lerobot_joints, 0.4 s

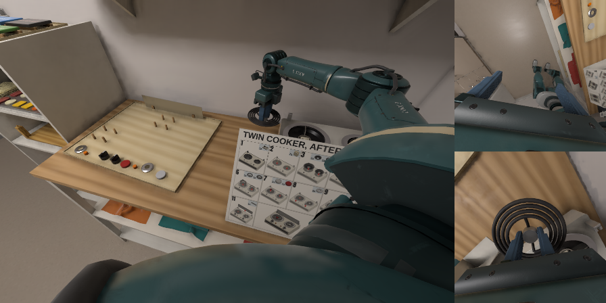R joints 78 63 -80 65 -94 86 -10, 507 -508 153, 1 0 -100, 20 -98 0, 29. L joints -4 133 35 104 139 -101 34, 329 295 493, 0 0 -100, 0 -100 0, 110. Torso joints 495. Base. Head -34 46. Camera 96 -46 564, 58 -39 -72, -56 -83 0
{"right_j1.pos": 77.9, "right_j2.pos": 63.2, "right_j3.pos": -80.3, "right_j4.pos": 65.2, "right_j5.pos": -94.3, "right_j6.pos": 86.2, "right_j7.pos": -10.1, "right_grip.pos": 26, "left_j1.pos": -3.7, "left_j2.pos": 132.7, "left_j3.pos": 35.1, "left_j4.pos": 103.7, "left_j5.pos": 139.4, "left_j6.pos": -101.4, "left_j7.pos": 34.4, "left_grip.pos": 100, "t1.pos": 494.7, "forward.pos": 0.0, "left.pos": 0.0, "turn_left.pos": 0.0, "pan.pos": -34.3, "tilt.pos": 45.7}

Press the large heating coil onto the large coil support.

{"right_j1.pos": 74.6, "right_j2.pos": 77.1, "right_j3.pos": -79.3, "right_j4.pos": 71.0, "right_j5.pos": -91.3, "right_j6.pos": 84.7, "right_j7.pos": -33.6, "right_grip.pos": 17, "left_j1.pos": -3.7, "left_j2.pos": 132.6, "left_j3.pos": 35.1, "left_j4.pos": 103.7, "left_j5.pos": 139.4, "left_j6.pos": -101.4, "left_j7.pos": 34.4, "left_grip.pos": 100, "t1.pos": 494.8, "forward.pos": 0.0, "left.pos": 0.0, "turn_left.pos": 0.0, "pan.pos": -34.3, "tilt.pos": 45.6}
